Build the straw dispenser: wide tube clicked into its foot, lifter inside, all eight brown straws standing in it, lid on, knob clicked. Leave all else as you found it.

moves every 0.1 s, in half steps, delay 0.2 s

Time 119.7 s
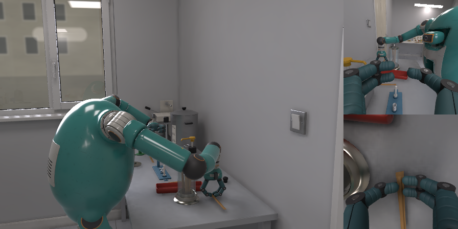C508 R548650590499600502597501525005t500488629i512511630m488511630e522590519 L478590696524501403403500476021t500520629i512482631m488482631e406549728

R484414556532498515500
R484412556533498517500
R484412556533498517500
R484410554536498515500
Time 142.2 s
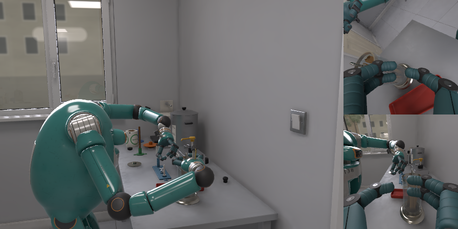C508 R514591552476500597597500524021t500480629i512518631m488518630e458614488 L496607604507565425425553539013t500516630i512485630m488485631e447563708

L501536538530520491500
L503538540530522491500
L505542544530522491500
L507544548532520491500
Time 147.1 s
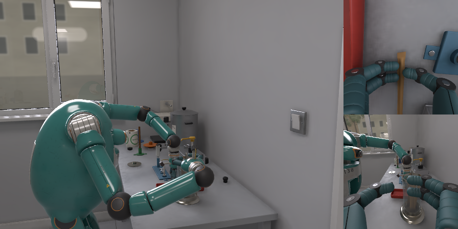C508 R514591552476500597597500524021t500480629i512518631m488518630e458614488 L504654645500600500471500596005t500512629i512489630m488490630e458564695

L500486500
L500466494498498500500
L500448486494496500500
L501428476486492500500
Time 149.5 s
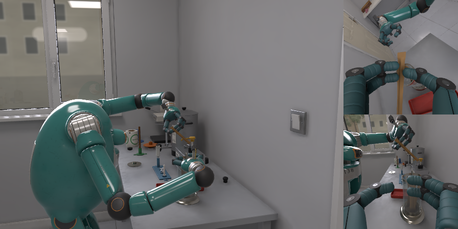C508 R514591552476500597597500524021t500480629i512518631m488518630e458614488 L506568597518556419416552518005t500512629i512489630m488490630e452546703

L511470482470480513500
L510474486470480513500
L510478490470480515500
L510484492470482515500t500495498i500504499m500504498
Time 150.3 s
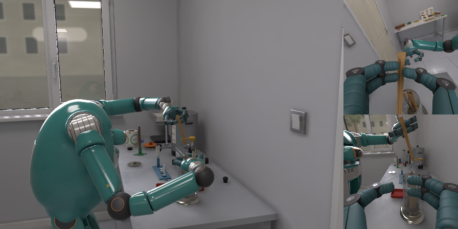C508 R514591552476500597597500524021t500480629i512518631m488518630e458614488 L511558591533523409409532475005t500512630i512489631m488490630e450551706

L512516506471484517500
L512520508472484515500
L512518508476486513500
L508516506482490511500
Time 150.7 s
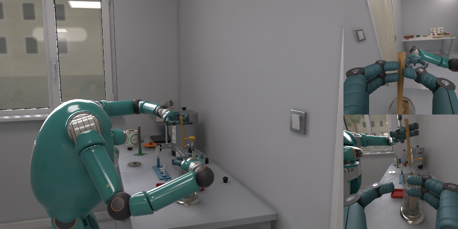C508 R514591552476500597597500524021t500480629i512518631m488518630e458614488 L514560592543508410410512459005t500512630i512489631m488490630e448555707

L504508504488494508500
L502504502494496504500
L502502500
hold
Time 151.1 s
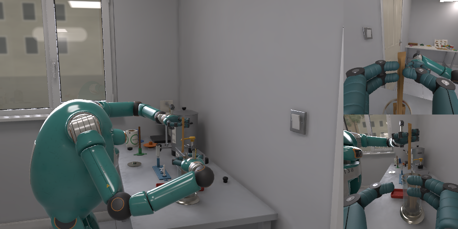C508 R514591552476500597597500524021t500480629i512518631m488518630e458614488 L515563594548500413413500452005t500512630i512489631m488490630e447558708

hold
L500504500502500496500
L502512502504500494500
L502528502504500492500
L502544502504502492500
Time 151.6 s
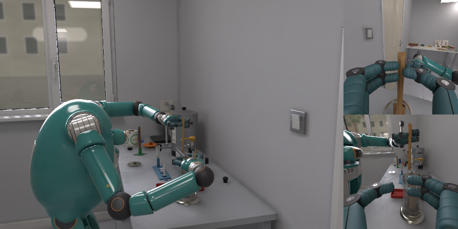C508 R514591552476500597597500524021t500480629i512518631m488518630e458614488 L516564594549500413413502451005t500512630i512489631m488490630e447558708

L500558500
L500568500500500498500
L500572500
L500574500e471602477
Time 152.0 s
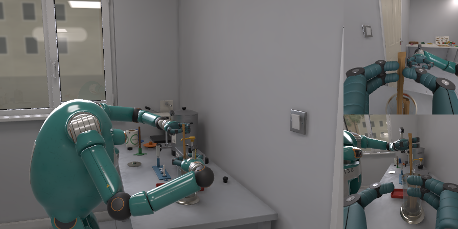C508 R514591552476500597597500524021t500480629i512518631m488518630e458614488 L516574594548500412412507452005t500512630i512489631m488490630e445576706

L500570500e469590475
L500562500t500496498i500502499m500503499e469580471
L500548500t500499499i500501499m500501499
L500530500t500501500i500499500m500499500
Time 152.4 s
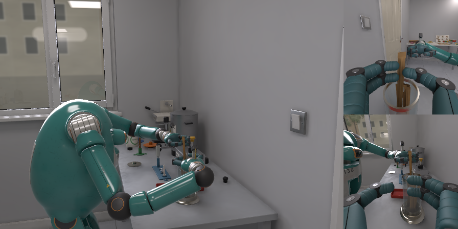C508 R514591552476500597597500524021t500480629i512518631m488518630e458614488 L516590594548500412413507452005t500512630i512489631m488490631e438596701

L500516500t500503500i500498500m500498500
Lt500504500i500496500m500496500
Lt500507500i500492500m500493500
hold
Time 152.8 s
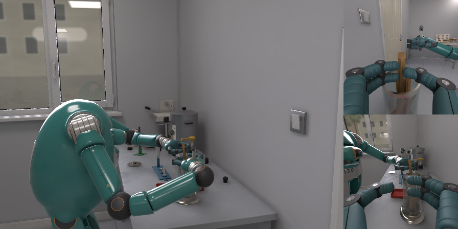C508 R514591552476500597597500524021t500480629i512518631m488518630e458614488 L516595594548500412413507452007t500513630i512488631m488489631e436601699

Lm500495500
Li500498500
Lt500499500i500501500m500499500
L498498504t500508500i500493500m500492500
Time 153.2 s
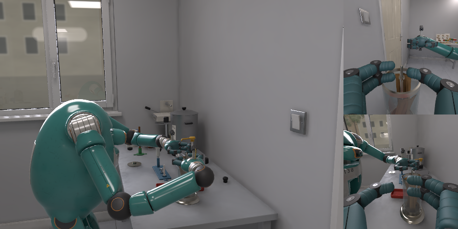C508 R514591552476500597597500524021t500480629i512518631m488518630e458614488 L516595594548500412413507452019t500519630i512482631m488483631e436601699

L494494510
L487488522
L481482533
L474480549504500504500
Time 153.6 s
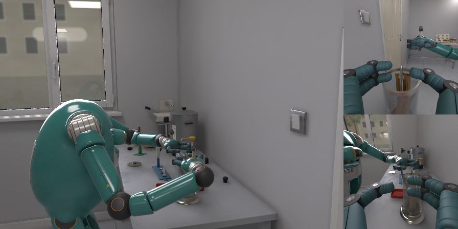C508 R514591552476500597597500524021t500480629i512518631m488518630e458614488 L515594596548500412413507452032t500525630i512476631m488476631e435601700

L468482565510498508500
L462486577516498512500
L455494587522498517500
L453500591525498521500
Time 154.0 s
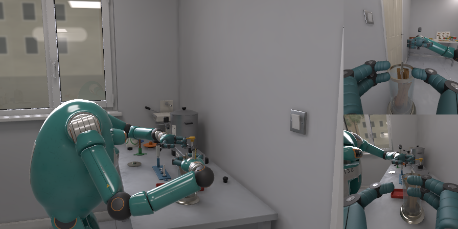C508 R514591552476500597597500524021t500480629i512518631m488518630e458614488 L509591608549506413413505451036t500527630i512474631m488474631e429593709

L455506591527496523500e438396554
L455512591527494525500e435404542
L453518591525494525500e431418530
L451522591525494525500
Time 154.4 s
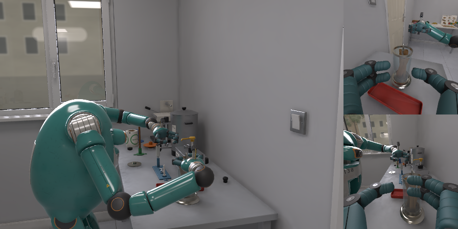C508 R514591552476500597597500524021t500480629i512518631m488518630e458614488 L498592630549534419414500448036t500527630i512474631m488474631e413567726

L453522589525494523500
L453526587523492525500
L453528587523490525500
L451530587523490525500
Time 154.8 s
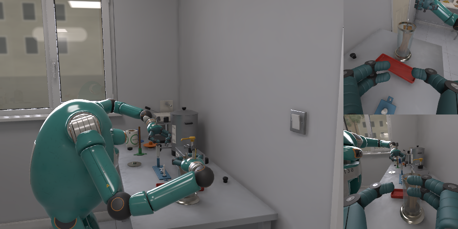C508 R514591552476500597597500524021t500480629i512518631m488518630e458614488 L487598650545556430418495443036t500527630i512474631m488474631e398552729

L449532584523490523500
L449534584523490523500
L449536582523490525500
L449538582523488525500
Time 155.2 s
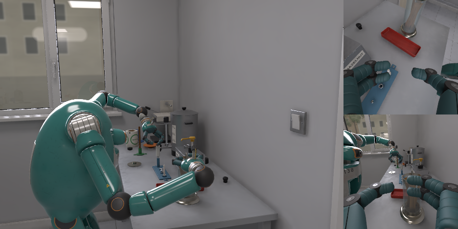C508 R514591552476500597597500524021t500480629i512518631m488518630e458614488 L477604666539572443423492437036t500527630i512474631m488474631e390542728

L449538582523486523500
L447542582521486523500
L450544580521486523500
L448546580523486523500
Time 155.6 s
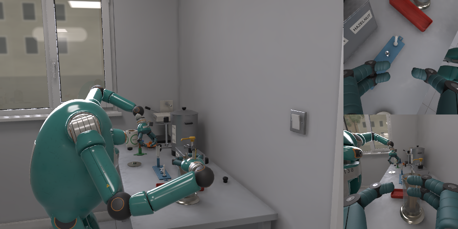C508 R514591552476500597597500524021t500480629i512518631m488518630e458614488 L465614687529588461432490427036t500527630i512474631m488474631e381532725

L448546578523486523500
L448548576521486523500
L448552574521484521500
L448556572521484519500
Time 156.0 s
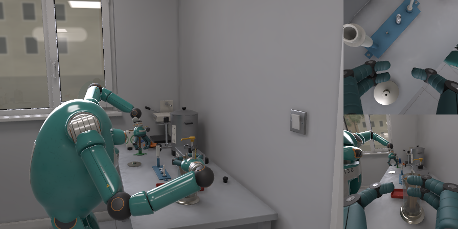C508 R514591552476500597597500524021t500480629i512518631m488518630e458614488 L453624705516596479442492419036t500527630i512474631m488474631e380530724

L448558570521486519500
L456554561519488519500
L464548549516488514500
L475538533512492508500
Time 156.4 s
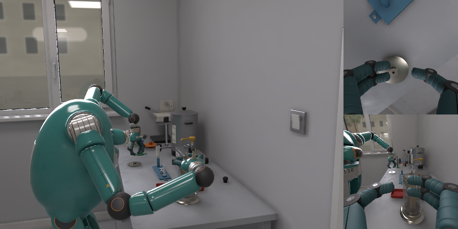C508 R514591552476500597597500524021t500480629i512518631m488518630e458614488 L442636720504600495452497412036t500527630i512474631m488474631e380533725

L487526518506496504500
L496514506
hold
L500502500
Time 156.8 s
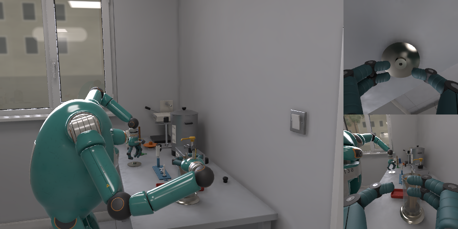C508 R514591552476500597597500524021t500480629i512518631m488518630e458614488 L438642725500600500456500410036t500527630i512474631m488474631e381536726

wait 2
L500502500
L502508500
L502520500
L500532502t500497500i500501500m500501500
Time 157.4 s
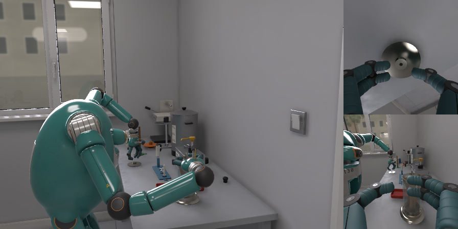C508 R514591552476500597597500524021t500480629i512518631m488518630e458614488 L438643725500600500456500410036t500527630i512474631m488474631e381537726

L500534502t500492500i500505500m500505500
L500528500t500493500
L500516498t500496500i500505500m500505500
L500506500t500503500i500505500m500505500
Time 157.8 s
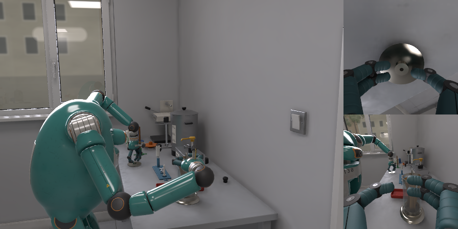C508 R514591552476500597597500524021t500480629i512518631m488518630e458614488 L439649725500600500456500410029t500523630i512476631m488476631e382543728

Li500505500m500505500
Li500505500m500505500
Li500505500m500505500
Li500505500m500505500
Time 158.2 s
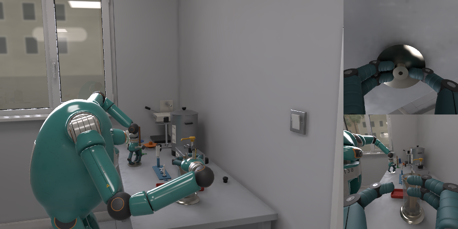C508 R514591552476500597597500524021t500480629i512518631m488518630e458614488 L439651725500600500456500410025t500524630i512482631m488482631e382543728

Li500505500m500505500
Li500505500m500505500
Li500505500m500505500
Lt500496499i500501499m500500499
